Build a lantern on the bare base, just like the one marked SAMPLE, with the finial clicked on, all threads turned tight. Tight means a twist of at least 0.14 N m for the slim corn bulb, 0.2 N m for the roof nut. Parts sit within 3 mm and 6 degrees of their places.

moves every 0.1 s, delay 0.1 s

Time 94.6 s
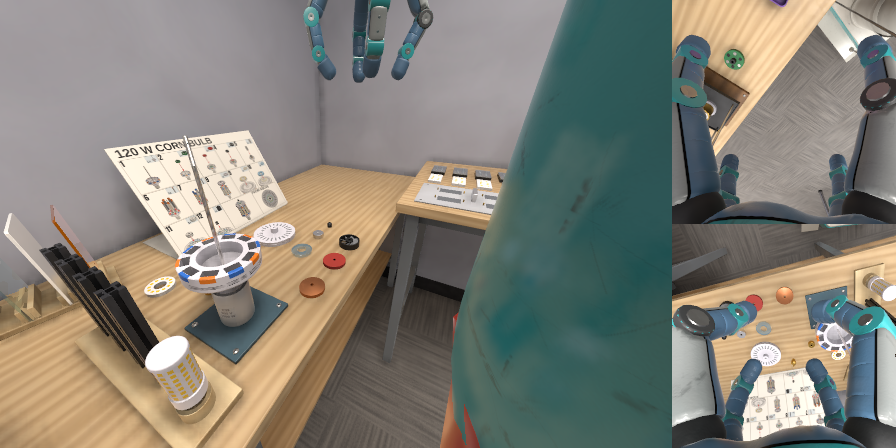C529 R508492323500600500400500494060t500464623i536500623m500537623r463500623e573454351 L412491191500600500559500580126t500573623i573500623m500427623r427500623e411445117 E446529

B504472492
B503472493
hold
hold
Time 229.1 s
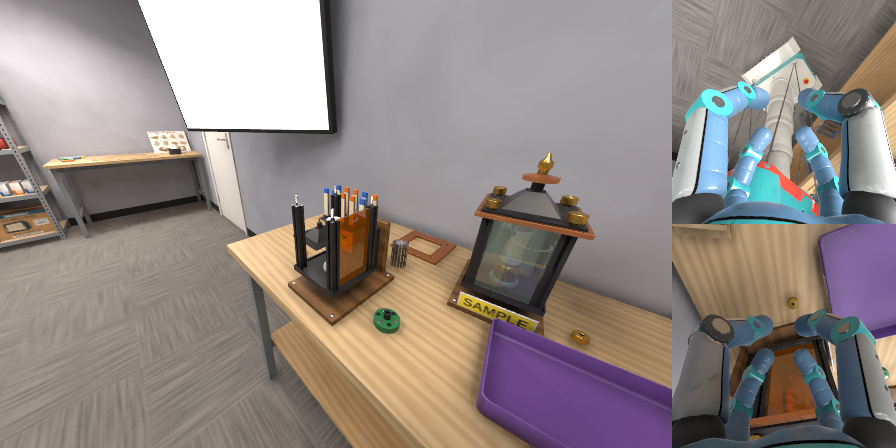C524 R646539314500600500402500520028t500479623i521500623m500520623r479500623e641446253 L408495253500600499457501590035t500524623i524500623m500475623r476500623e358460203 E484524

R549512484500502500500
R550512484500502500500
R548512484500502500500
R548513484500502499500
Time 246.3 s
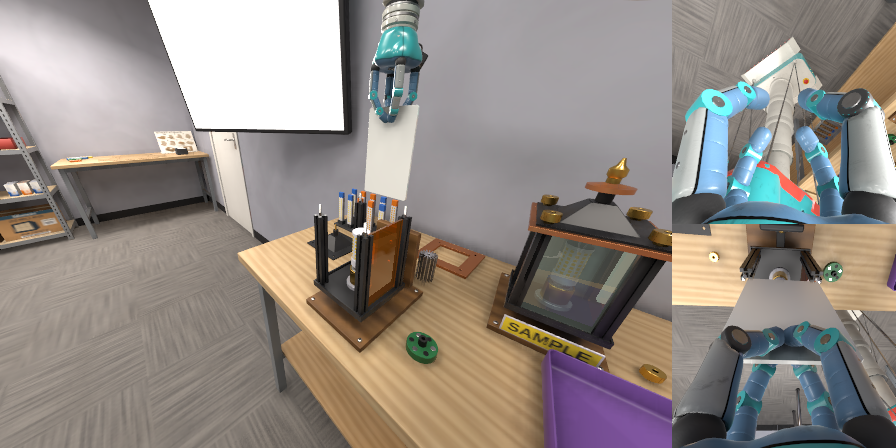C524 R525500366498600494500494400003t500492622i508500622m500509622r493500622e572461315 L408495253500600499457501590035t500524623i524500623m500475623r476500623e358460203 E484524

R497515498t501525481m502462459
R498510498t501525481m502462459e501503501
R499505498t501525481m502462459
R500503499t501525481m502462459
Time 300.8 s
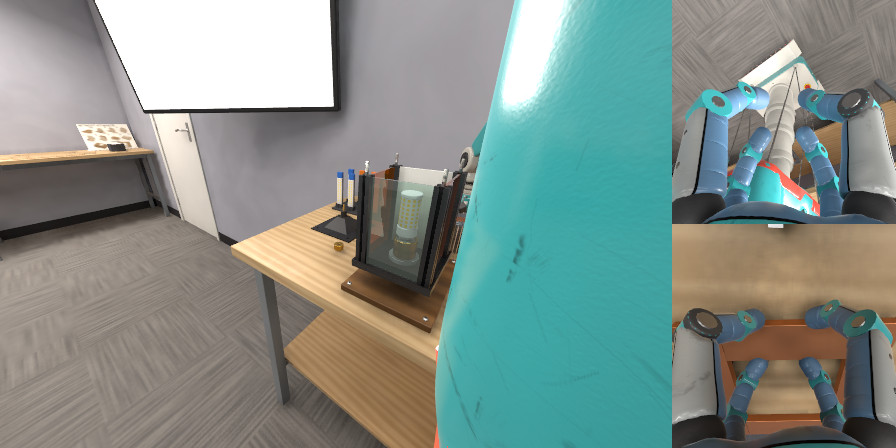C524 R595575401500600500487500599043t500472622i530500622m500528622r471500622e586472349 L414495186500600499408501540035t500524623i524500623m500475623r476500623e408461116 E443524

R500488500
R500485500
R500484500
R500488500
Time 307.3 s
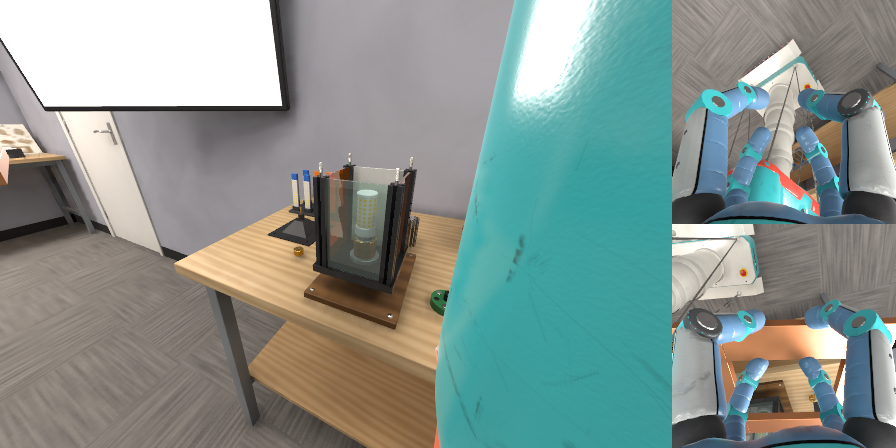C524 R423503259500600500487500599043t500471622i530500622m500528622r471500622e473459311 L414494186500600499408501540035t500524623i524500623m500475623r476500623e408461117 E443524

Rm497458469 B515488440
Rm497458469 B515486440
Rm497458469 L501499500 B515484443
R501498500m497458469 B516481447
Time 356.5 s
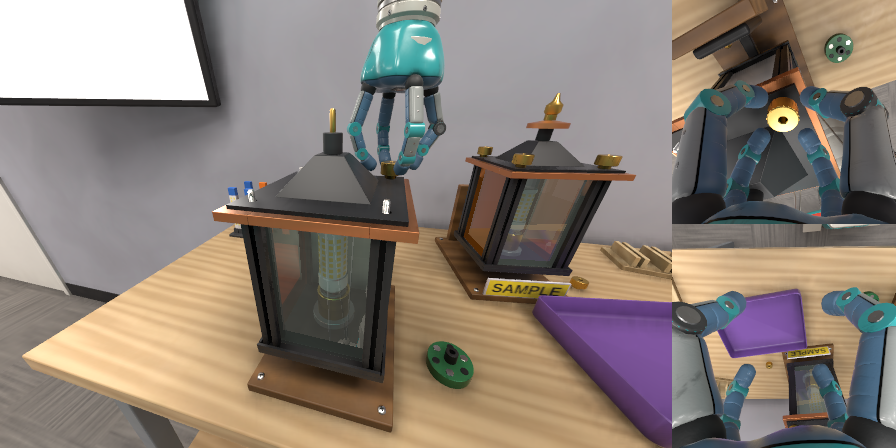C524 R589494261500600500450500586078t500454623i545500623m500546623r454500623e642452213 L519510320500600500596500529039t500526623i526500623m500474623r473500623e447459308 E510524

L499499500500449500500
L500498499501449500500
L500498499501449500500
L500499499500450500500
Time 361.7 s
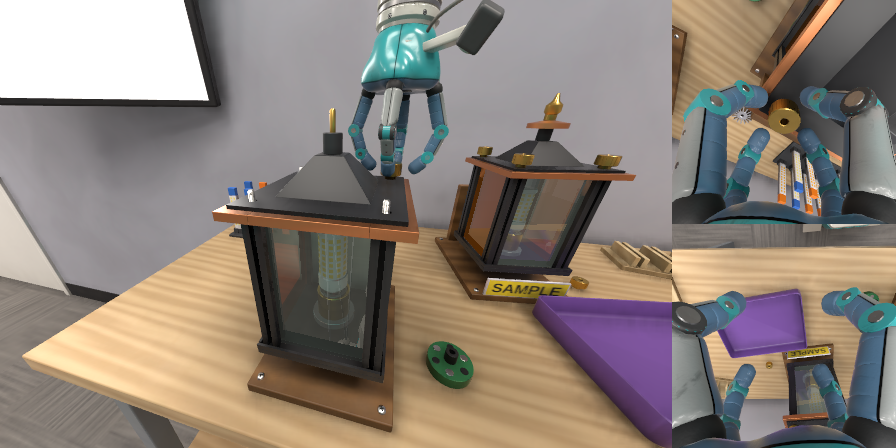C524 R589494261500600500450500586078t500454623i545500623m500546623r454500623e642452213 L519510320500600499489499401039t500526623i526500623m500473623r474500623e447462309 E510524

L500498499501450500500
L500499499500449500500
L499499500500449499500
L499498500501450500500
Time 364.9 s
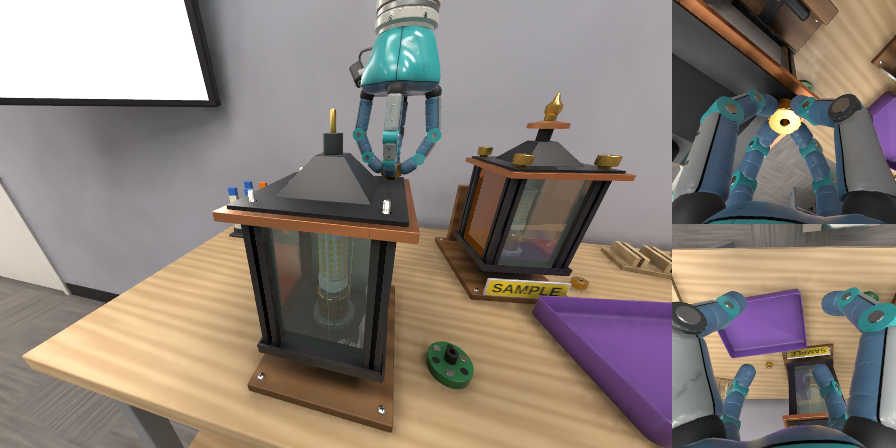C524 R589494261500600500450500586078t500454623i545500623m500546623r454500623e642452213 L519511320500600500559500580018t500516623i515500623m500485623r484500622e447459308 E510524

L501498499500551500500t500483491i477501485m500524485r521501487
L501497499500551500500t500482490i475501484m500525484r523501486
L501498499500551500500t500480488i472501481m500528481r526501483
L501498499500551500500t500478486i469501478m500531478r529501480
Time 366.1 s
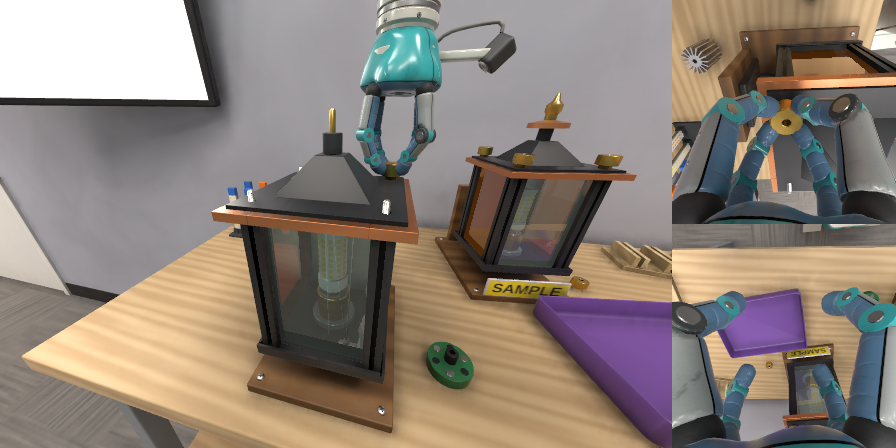C524 R589494261500600500450500586078t500454623i545500623m500546623r454500623e642452213 L519511321500600500529500404018t500517622i514500622m500485623r483500622e447463308 E510524

L498498497500553501500i471501479r532501477
L498498498500553500500i472501480r533501476
L499498498500552500500i471501479m500532477r532501477
L497499499500546501500i472501480m500530478r533501477
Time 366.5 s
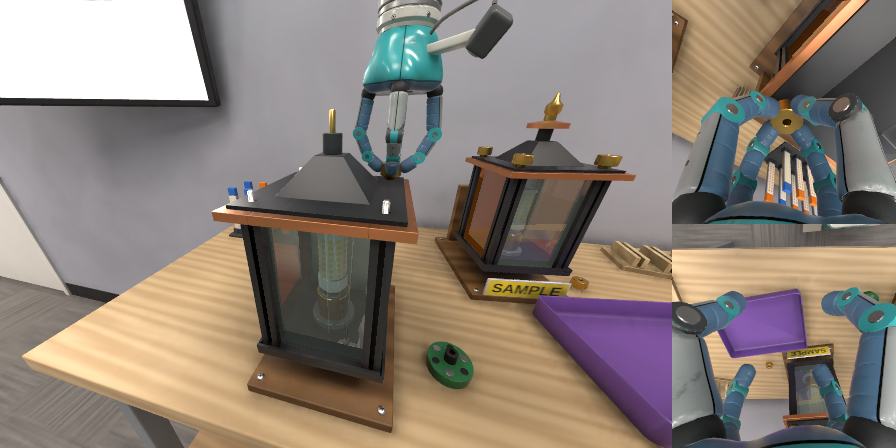C524 R589494261500600500450500586078t500454623i545500623m500546623r454500623e642452213 L520511320501600500453500412017t500516622i512500621m500486623r481500623e447463309 E510524

L497499500500538501500i473501481m500531477r534501476
L498499500500525501500t500477486i473501481r533501477
Li473501481m499530478r533501476
L496499501500503500500i474501482m499529479r534501476
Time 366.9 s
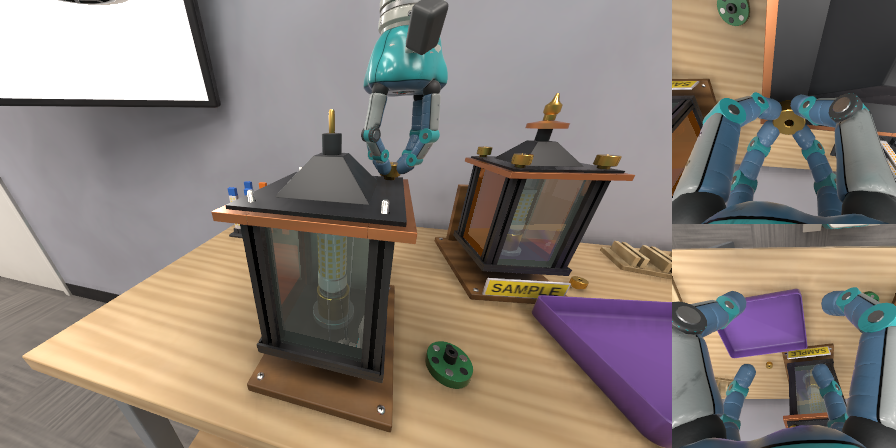C524 R589494261500600500450500586078t500454623i545500623m500546623r454500623e642452213 L520511320500600500418500443017t500517622i512500621m500486622r481500623e447464309 E510524

Li474502482m499530479r534501476
Lt500478487i475502483m499529480r533502477
Lt500489494i487501493m499515492r518501491
Lt500501500i499500500m500501500r500500501
Lt500502500i501500500m500499500r499500500
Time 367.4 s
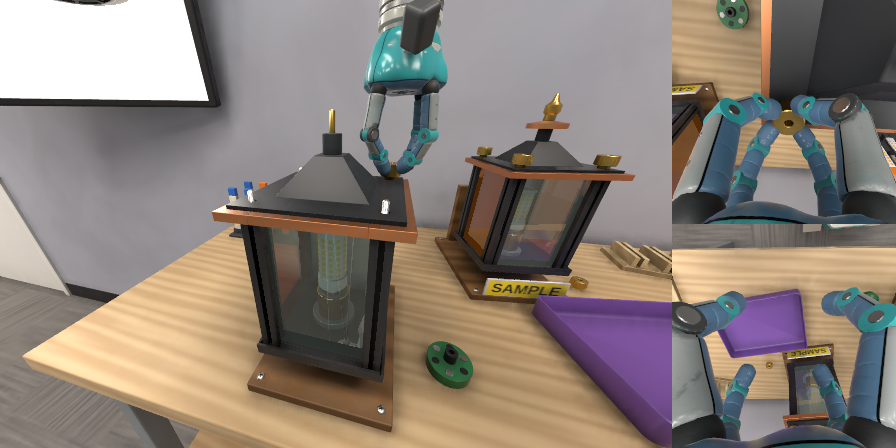C524 R589494261500600500450500586078t500454623i545500623m500546623r454500623e642452213 L520510320500600500417500444018t500517622i513500622m500486623r480500623e447464309 E510524

Lt500503500i502500500m500498500r498500500
Li501500499m500499499r498500499
hold
Lt500499500r500500499
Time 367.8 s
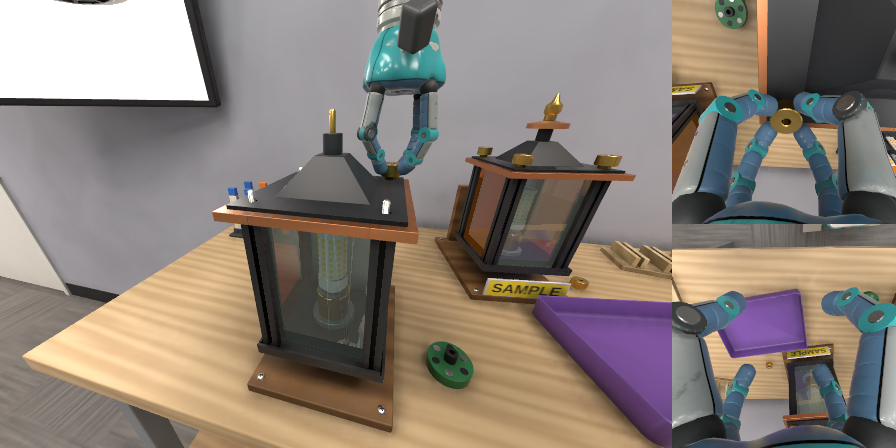C524 R589494261500600500450500586078t500454623i545500623m500546623r454500623e642452213 L519511320500600500417500444024t500520622i517500622m500482623r478500623e447464309 E510524

Lt500499500r501500500
L499497500t500506500i509500499m500490499r495500500
L499494499i511500500m500488499
L498486498t500506500i512500500m500490500
L496475497t500503501i506500502m500496501
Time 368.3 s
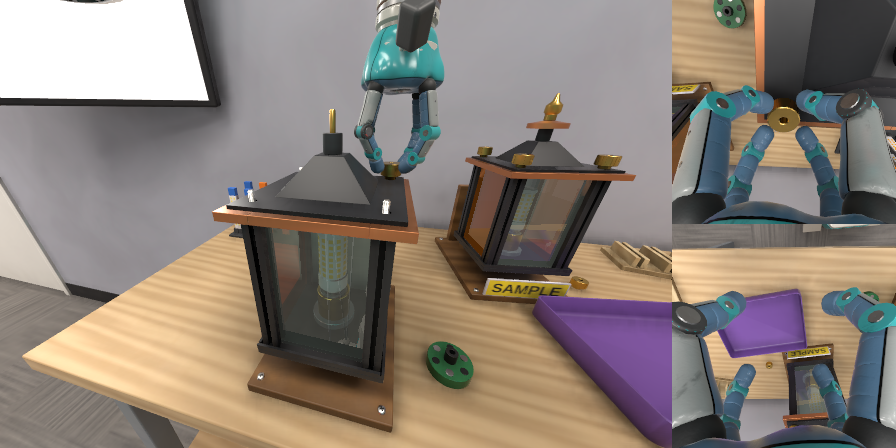C524 R589494261500600500450500586078t500454623i545500623m500546623r454500623e642452213 L519509320500600500417500444037t500525623i524500622m500474622r475500623e447462309 E510524

L489465495500499500500i501500501
L479459492500497500500i499500501
L468465489500495500500e469476499
L459478485500494500500e459481499
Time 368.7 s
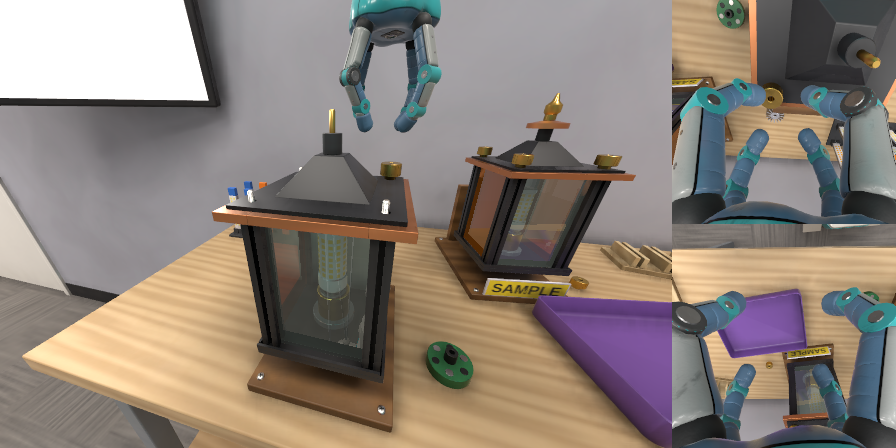C524 R589494261500600500450500586078t500454623i545500623m500546623r454500623e642452213 L512494318500600500419500441041t500527623i528500623m500472623r473500623e438453308 E510524

L454491483500494500500e452490498
L451497482500494500500
L450500482499494501500
L451501482499493501500
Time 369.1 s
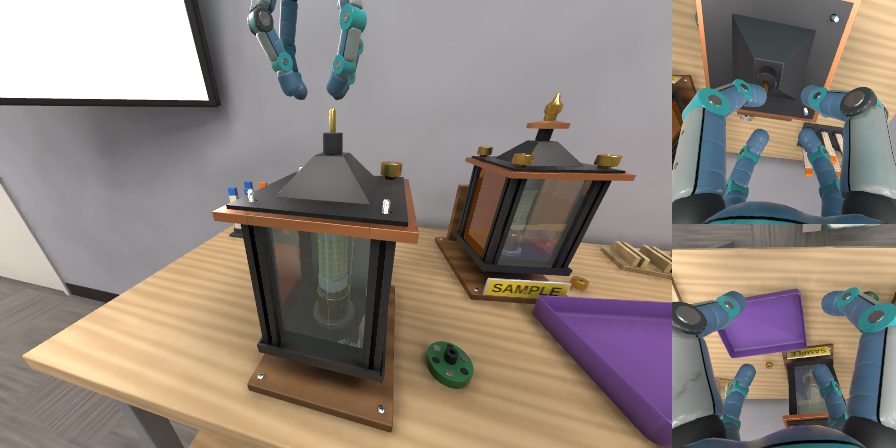C524 R589494261500600500450500586078t500454623i545500623m500546623r454500623e642452213 L491491311500600501425501434041t500527624i527500623m500472623r473500623e417450307 E510524

L451501482500492500500
L450502482500492500500
L451502482499493501500
L452502483499494501500
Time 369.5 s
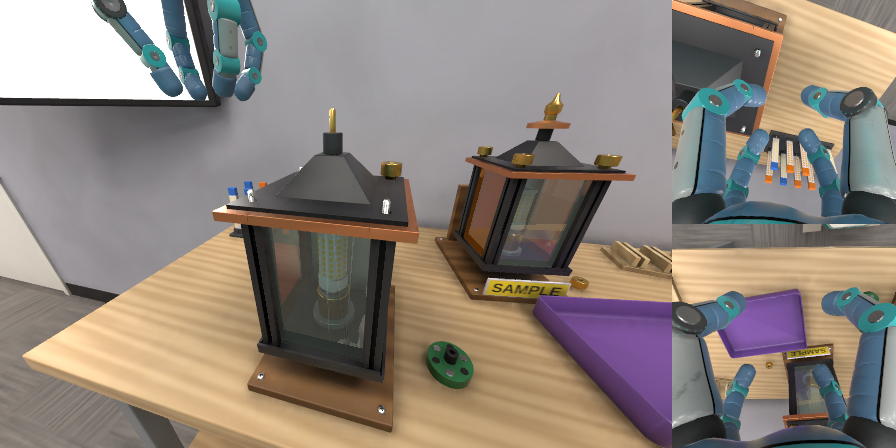C524 R589494261500600500450500586078t500454623i545500623m500546623r454500623e642452213 L467492303500600500434500425041t500527624i527500623m500472623r473500623e395451299 E510524

L451502483500493500500e452498466
L451502482500493500500e453496460
L451501482499493501500e458496456
L453501483499494501500e460497451
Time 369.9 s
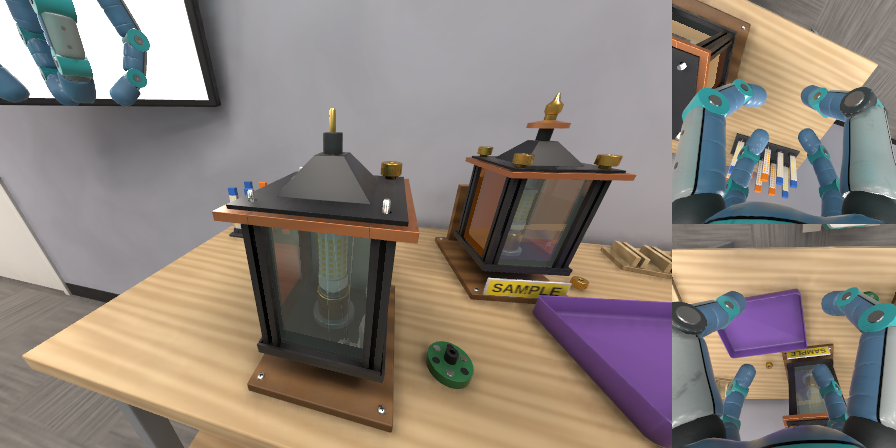C524 R589494261500600500450500586078t500454623i545500623m500546623r454500623e642452213 L444493296500600500442500418041t500527624i527500623m500472623r473500623e373450282 E510524

L459501485500495500500e468498452
L467501487500495501500
L479500492
L492499497
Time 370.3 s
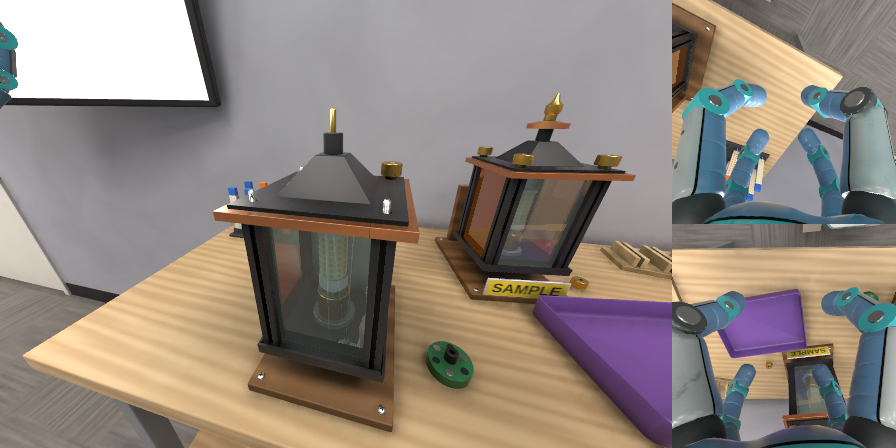C524 R589494261500600500450500586078t500454623i545500623m500546623r454500623e642452213 L430494291500600500448500415041t500527624i527500623m500472623r473500623e363449264 E510524

hold
hold
hold
B499500503
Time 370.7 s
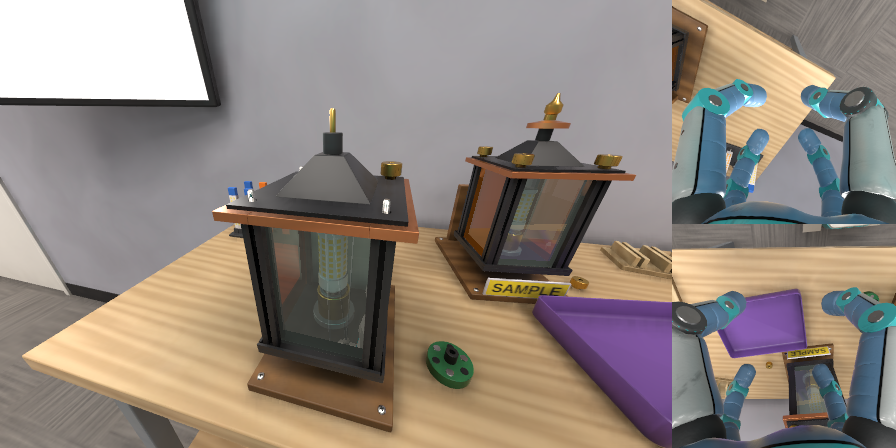C524 R589494261500600500450500586078t500454623i545500623m500546623r454500623e642452213 L429494291500600500448500415041t500527624i527500623m500472623r473500623e362449264 E510524

B497500511
B494500523
B491500534
R499498498 L499499497 B489501544
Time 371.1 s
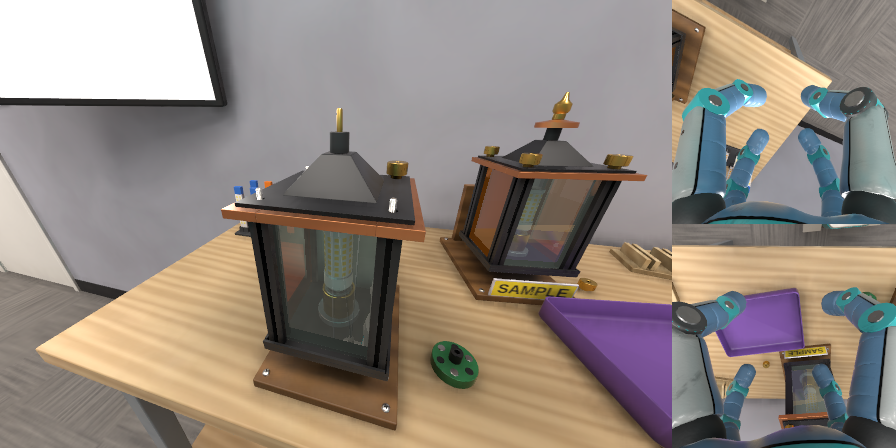C524 R589494261500600500450500586078t500454623i545500623m500546623r454500623e642452214 L429494291499600500448500415041t500527624i527500623m500472623r473500623e362449261 E510524

L499499499500499500500 B486502553
B484503564
R500499500 B482503573
L500499498 B481505581
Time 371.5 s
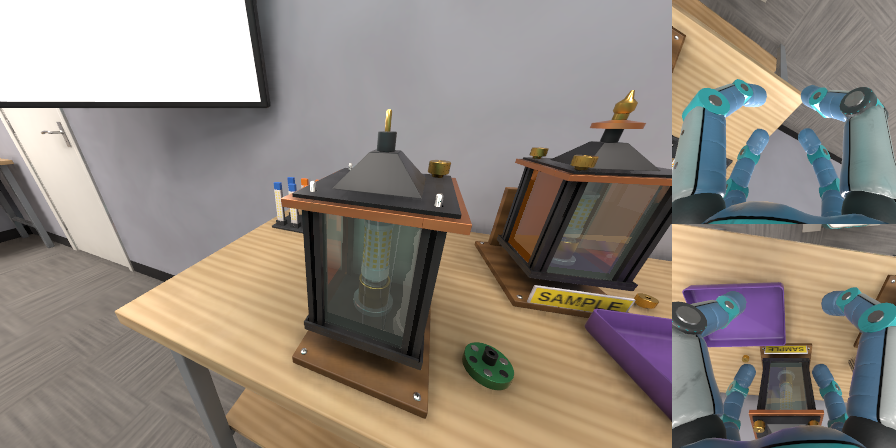C524 R589494261500600500450500586078t500454623i545500623m500546623r454500623e642452213 L429494291499600500449500414041t500527624i527500623m500472623r473500623e362449264 E510524

B479506590
R499499500 L499499499 B479506599
R499499499500499500500 B479507604
B480509604
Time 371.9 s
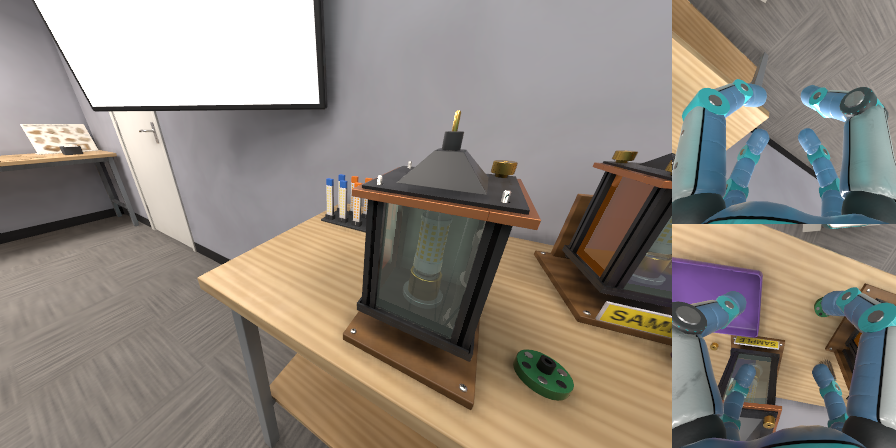C524 R588494261500600500449500586078t500454623i545500623m500546623r454500623e642452214 L429494291499600500449500414041t500527624i527500623m500472623r473500623e362448263 E510524

R500499501 B482510604
B484511601
B485512595
B487514587
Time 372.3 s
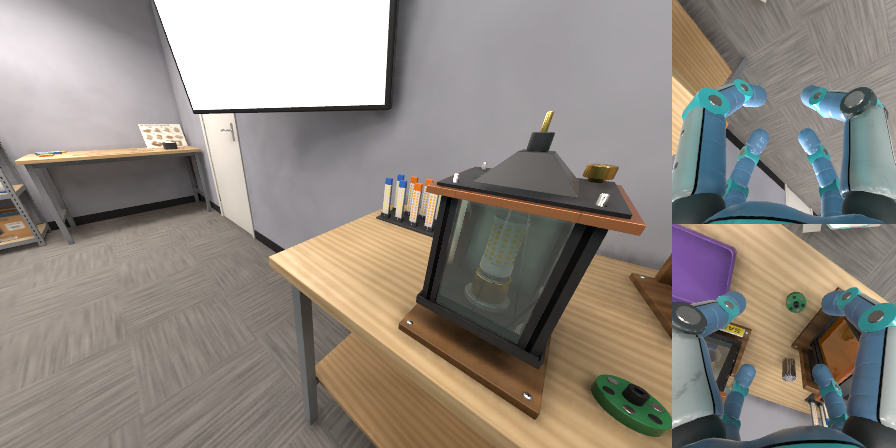C524 R588494262500600500449500586078t500454623i545500623m500546623r454500623e642452217 L429494291500600500449500414041t500527624i527500623m500472623r473500623e361448259 E510524

B490515577
R500499500 L500499501 B491516565
B493517550
L501499500 B496518537
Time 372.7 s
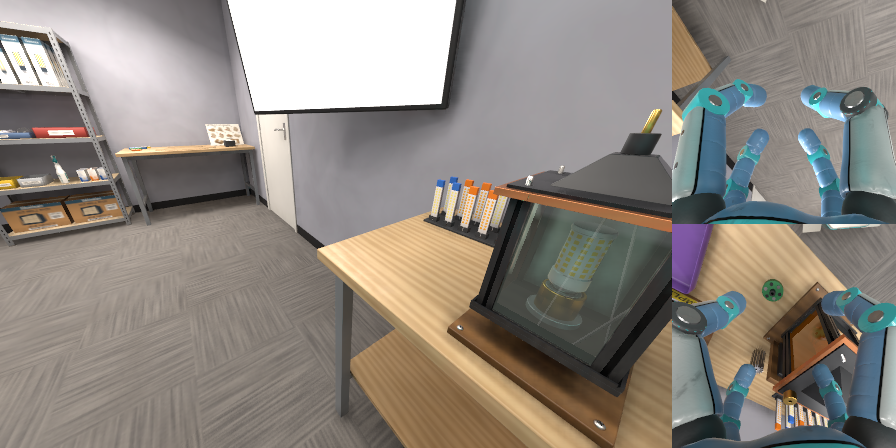C524 R588494261500600500449500586078t500454623i545500623m500546623r454500623e642452214 L429494291500600500449500414041t500527624i527500623m500472623r473500623e362448263 E510524

R500499499500501500500 L501499501
hold
R501499499
hold
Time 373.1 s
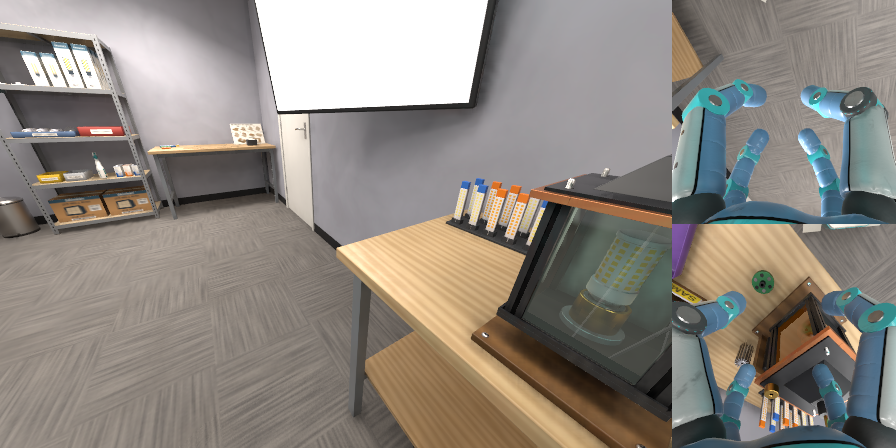C524 R588494261500600500450500586078t500454623i545500623m500546623r454500623e642452213 L429494291499600500449499414041t500527624i527500623m500472623r473500623e362448263 E510524

hold
L500499501
hold
hold
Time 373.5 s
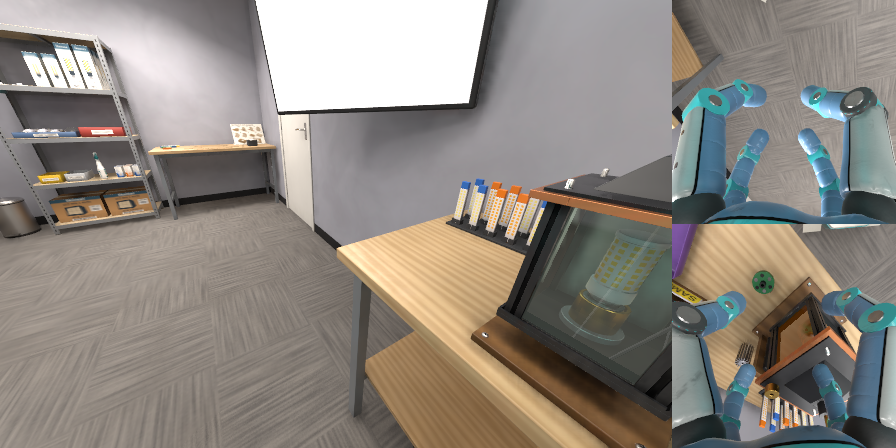C524 R589494261500600500450500586078t500454623i545500623m500546623r454500623e642452213 L429494291500600500449499414041t500527624i527500623m500472623r473500623e362449263 E510524

hold
hold
B500500500 E498500
E483500
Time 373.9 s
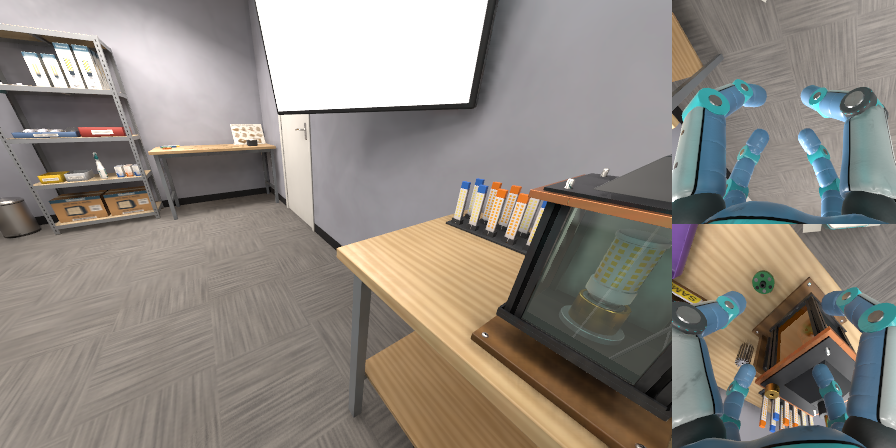C524 R589494261500600500450500586078t500454623i545500623m500546623r454500623e642452213 L429494291499600500449500414041t500527624i527500623m500472623r473500623e362449264 E510524

E455500
E422500
E391500
E368500
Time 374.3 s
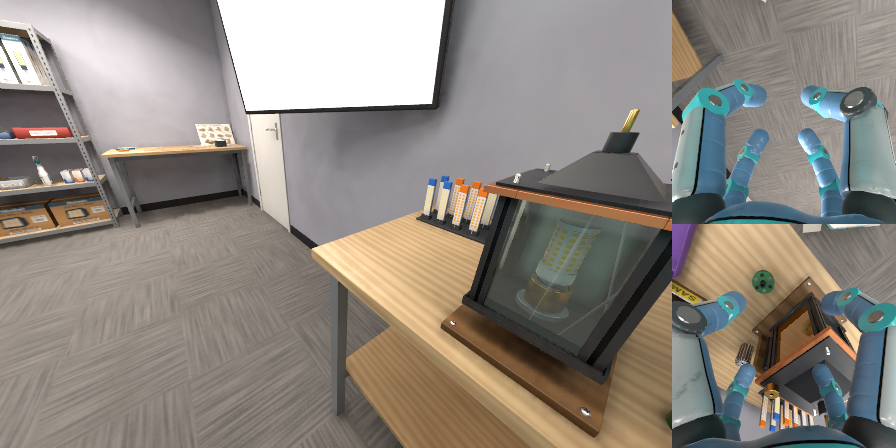C524 R579494279500600500432500574078t500454623i545500623m500546623r454500623e642452244 L417494274500600500468500405041t500527624i527500623m500472623r473500623e358449233 E498524

E356500
E356500
E369500
E392500
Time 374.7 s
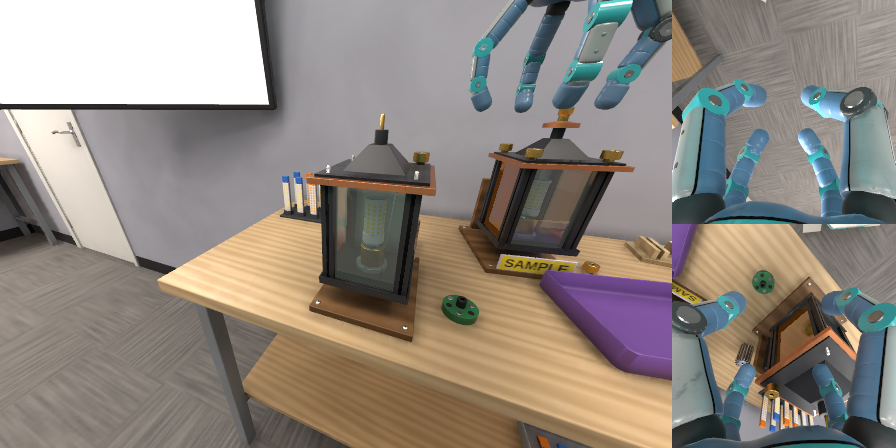C524 R535494316500600500402500521078t500454623i545500623m500546623r454500623e606452323 L405494218500600499529500404041t500527624i527500623m500472623r473500623e381449150 E462524

E424500
hold
hold
hold
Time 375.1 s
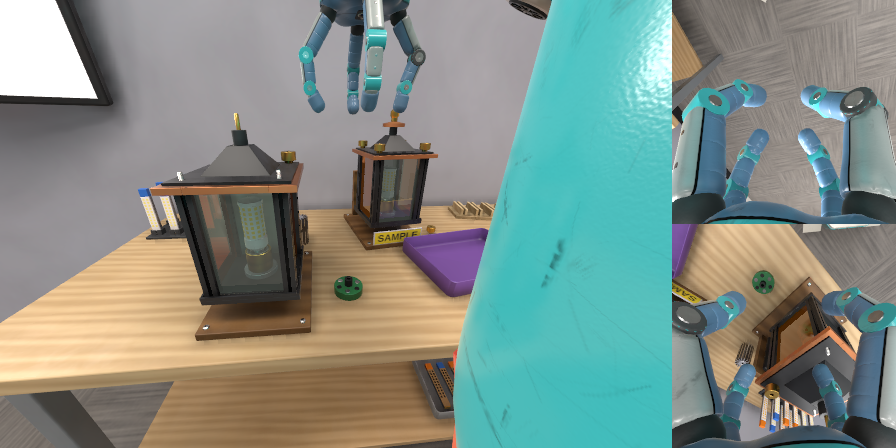C524 R505494322500600500401500489078t500454623i545500623m500546623r454500623e570452352 L413494188500600499558500419041t500527624i527500623m500472623r473500623e412449116 E444524

hold
hold
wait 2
R509500511500497500500t500507500i493500500m500493500r507500500
R519502524500493500500t500512500i488500500m500488500r512500500
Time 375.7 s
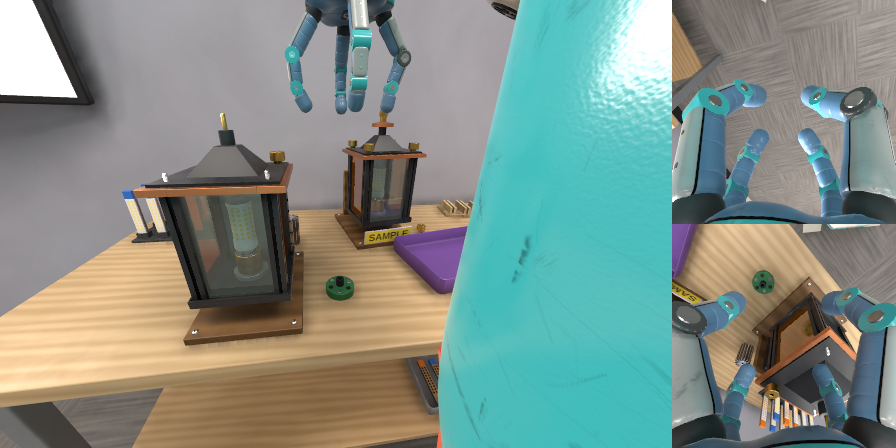C524 R505494324500600500401500485076t500456623i544500623m500545623r455500623e572451351 L414494187500600499559499419041t500527624i527500623m500472623r473500623e413449115 E443524

R527503533500491500500t500512500i488500500m500488500r512500500
R530503539500489500500t500512500i488500500m500488500r512500500
R531504541500488500500t500504499i495500499m500495499r505500499
R532504542500487500500t500515495i479500493m500479493r521500493
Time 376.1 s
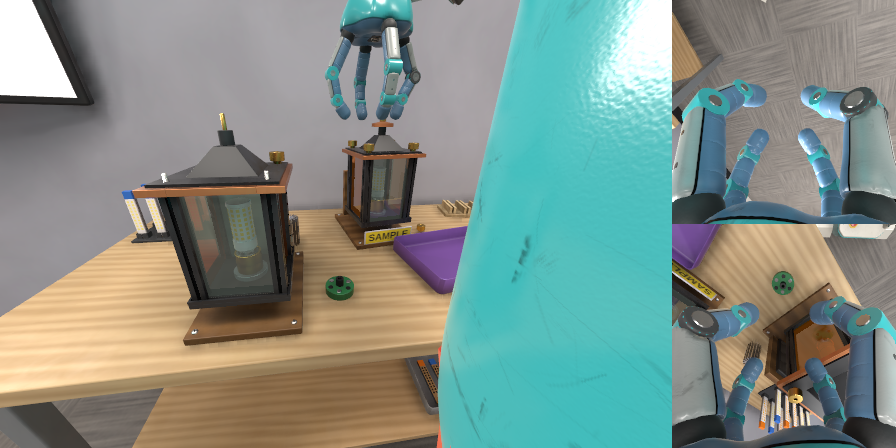C524 R518497341500600499404499470049t500470623i531500623m500532623r468500623e590441336 L414494187500600499559500419041t500527624i527500623m500472623r473500623e413449115 E443524

R532504542501487500500t500503500i496500500m500496500r505500500
R531504541501488499500t500500501i500500501r500500501
R531504542500488499500t500509497i487500496m500487496r513500496
R532504543500488500500t500498501i503500501m500502501r497500501
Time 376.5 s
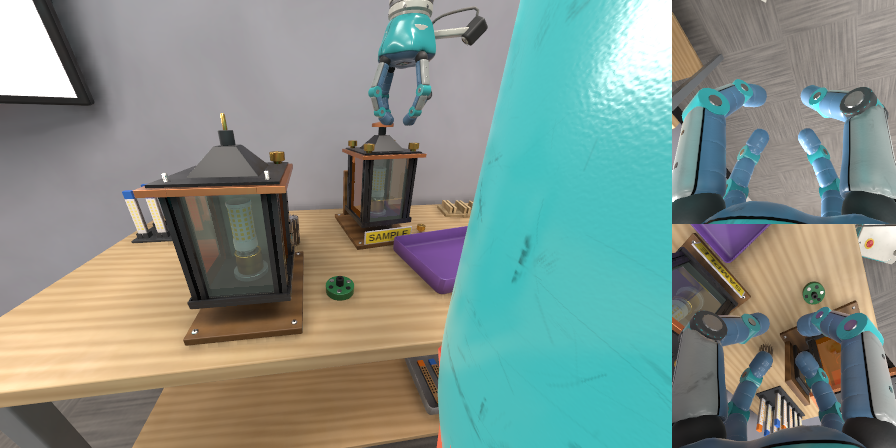C524 R530499357500600500411500455039t500474622i525500622m500526622r475500622e596437328 L414494187500600499559500419041t500527624i527500623m500472623r473500623e413449115 E443524

R532504542501488500500e505503497
R531504541501488500500i509500503m500509503
R531504542500487500500
R531504541500488499500
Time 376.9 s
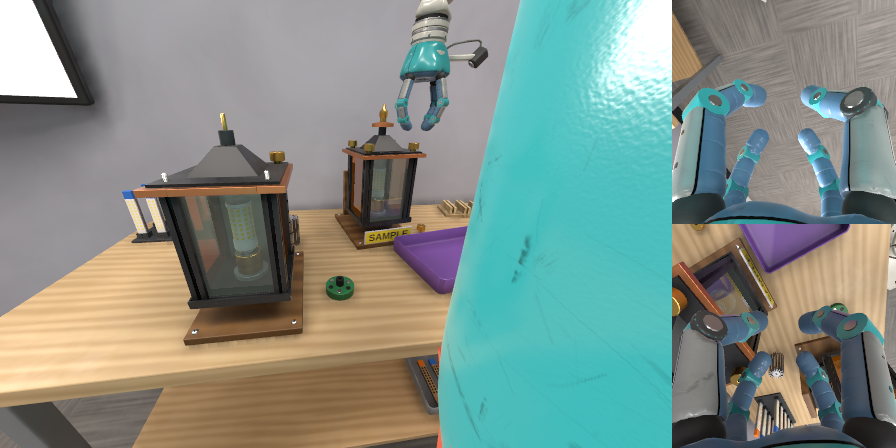C524 R544501376499600500420499440040t500473623i526500623m500526622r474500623e597438328 L414494187500600500559500419041t500527624i527500623m500472623r473500623e413449115 E443524

R531504541501488499500
R531504541501488500500
R531506541500487500500
R530509541500487500500
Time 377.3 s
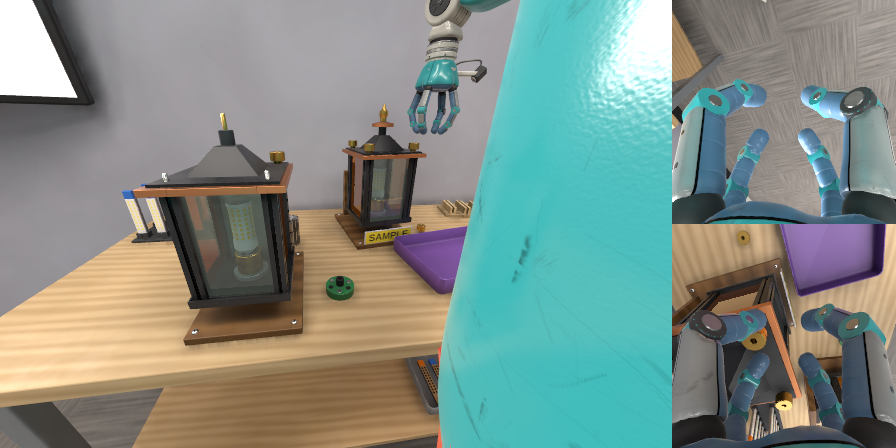C524 R558504395500600500433499426041t500473623i527500623m500527623r473500623e594442334 L414494187500600500559500419041t500527624i527500623m500472623r473500623e413449115 E443524

R526520536501489500500
R521533528501493500500
R513542517501496500500
R505549508
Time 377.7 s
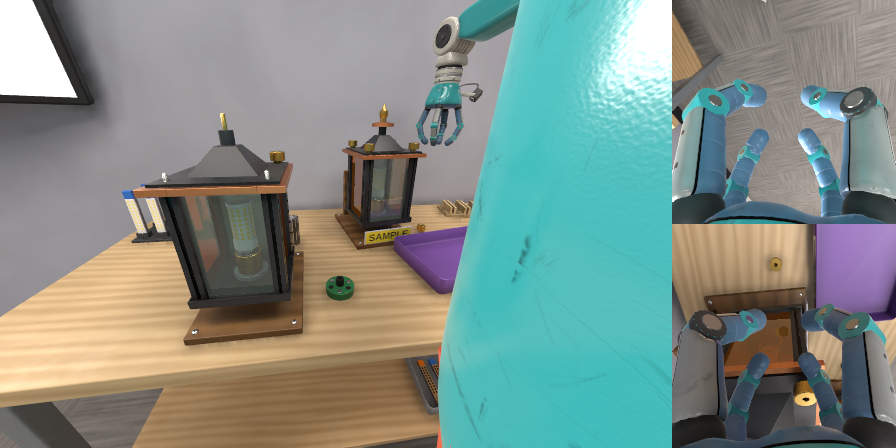C524 R569515409500600499444499417041t500472623i527500623m500527623r473500623e588448341 L414494187500600500559500419041t500527624i527500623m500472623r473500623e413449115 E443524

R501551502
R500551500
R500552500
R500552500
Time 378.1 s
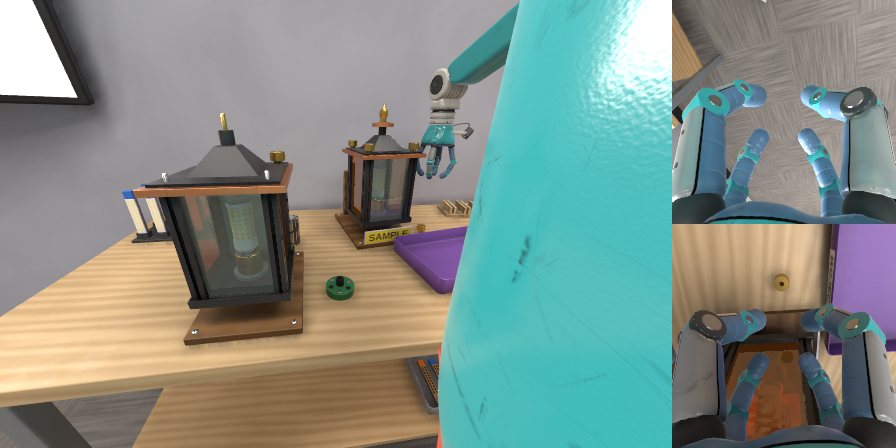C524 R570542410500600500444500417041t500472623i527500623m500527623r473500623e584456347 L414494187500600499559500419041t500527624i527500623m500472623r473500623e413449115 E443524

R500551500
R500549500
R500541500
R500530500
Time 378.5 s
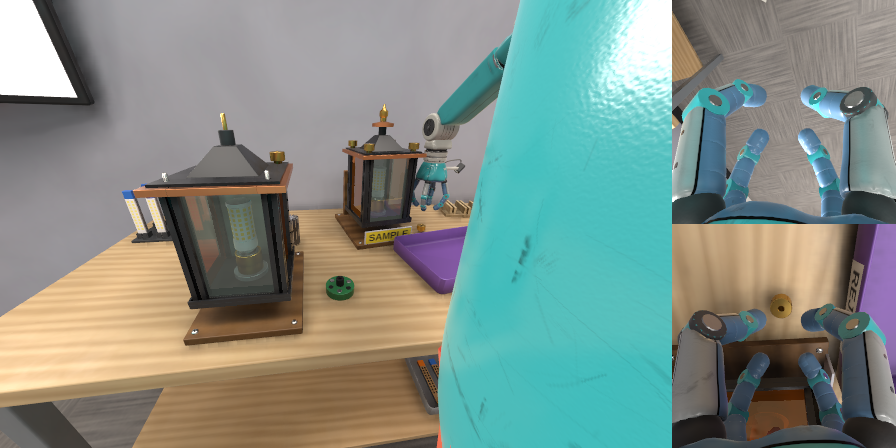C524 R570561410500600500444500417041t500472623i527500623m500527623r473500623e579467352 L414494187500600499559500419041t500527624i527500623m500472623r473500623e413449115 E443524

R500516500
hold
hold
hold
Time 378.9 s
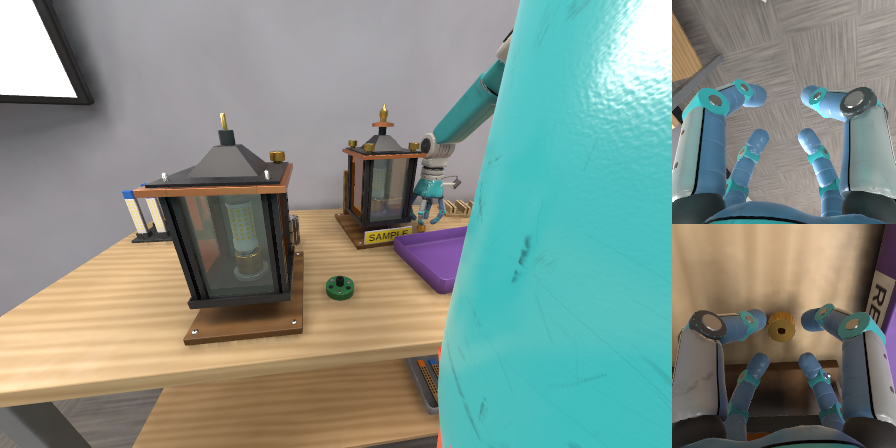C524 R570568410500600500444500417041t500472623i527500623m500527623r473500623e578470352 L414494187500600499559500419041t500527624i527500623m500472623r473500623e413449115 E443524

R499505501t500504500i496500500m500497500r503500500
R498511503t500505500m500496500r504500500
R499513502t500505500i496500500m500496500
R500511501t500505500i496500500m500496500r504500500
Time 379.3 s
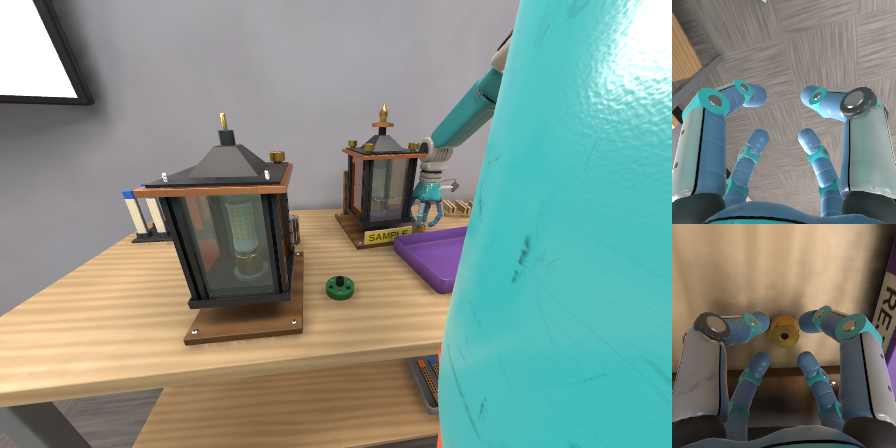C524 R569572411500600500445500417034t500477623i523500623m500524623r476500623e576474353 L414494187500600499559500419041t500527624i527500623m500472623r473500623e413449115 E443524

R500507499t500505500i496500500m500496500r504500500
Rt500505500i496500500m500496500r504500500
Rt500505500i495500500m500496500r504500500
Rt500505500i495500500m500496500r504500500
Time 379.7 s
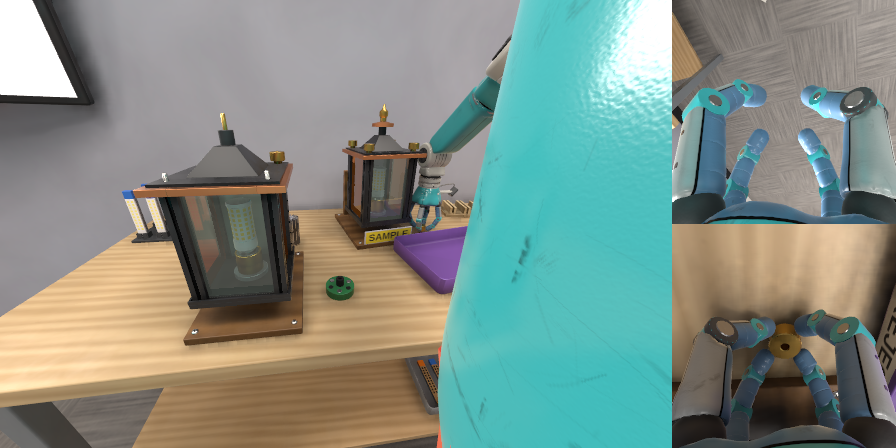C524 R569574411500600500444500417024t500483623i519500623m500520623r480500623e576476353 L414494187500600499559500419041t500527624i527500623m500472623r473500623e413449115 E443524

Rt500501500i495500500m500495500r504500500
Ri500500499m500501500r504500500
R500498500t500502499i498500499m500498499r501500500
R500497500t500516492i480500489m500480489r518500490
R500492500t500526483i465500475m500465475r532500476
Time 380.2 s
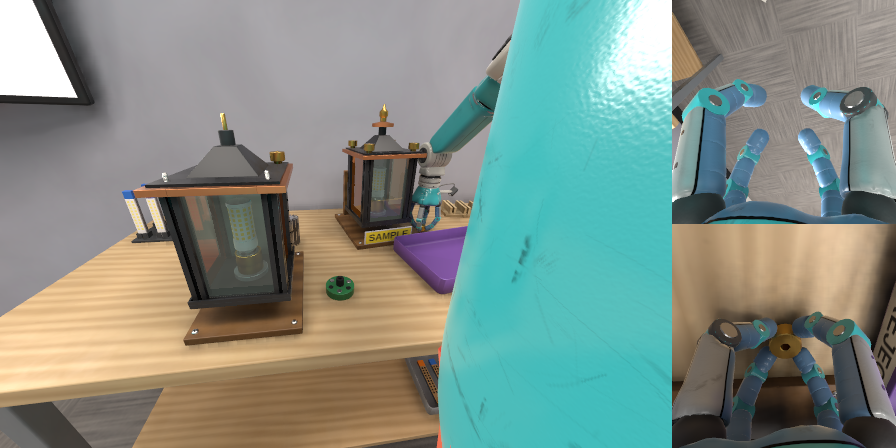C524 R569574411500600500444500417023t500484624i518500623m500520623r482500623e576476353 L414494187500600499559500419041t500527624i527500623m500472623r473500623e413449115 E443524

R500487500e500489500 Le500500500
R501482500t500523485i468500477m500465476r531500478
R501481500t500521486i470500478m500465475r532500477
R501488499
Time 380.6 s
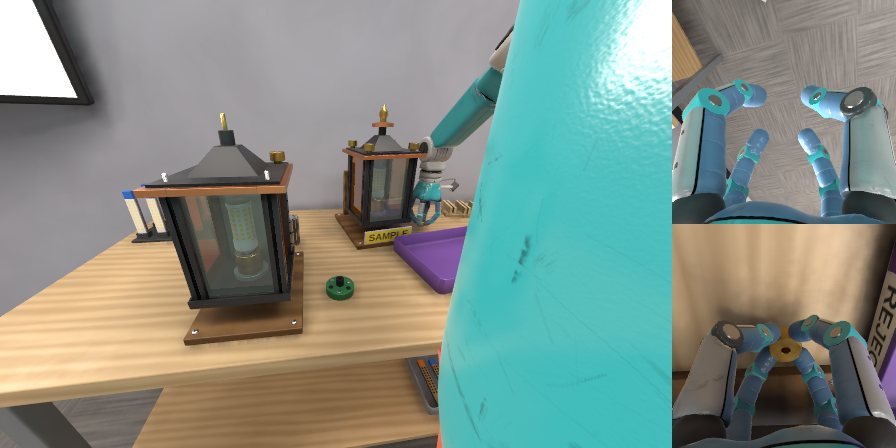C524 R569568411500600500445500417018t500487622i514500622m500519623r484500622e577470353 L414494187500600499559500419041t500527624i527500623m500472623r473500623e413449115 E443524

Rt500522485m500465474r532500476
Ri469500477m500464473r533500475
Rt500523484i468501475m500463472
R500496500t500524484m500462471r535501473
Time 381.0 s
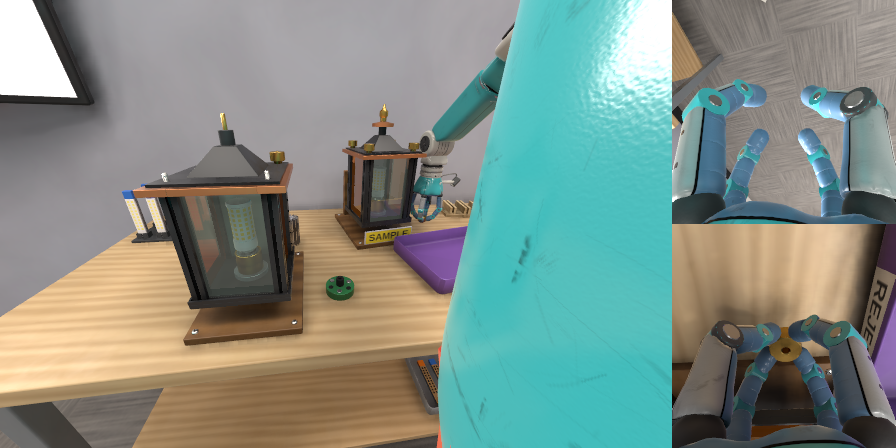C524 R569566411500600500444500417018t500487622i514500622m500519623r484500622e577470353 L414494187500600499559500419041t500527624i527500623m500472623r473500623e413449115 E443524

R500483500t500524483i467501474m500462470r535501472
R500468500t500525483i466501473m500461469r536501471
R500456498i466501473r536501471
R499448497500499500500t500527480i463501468m500459464r539501466
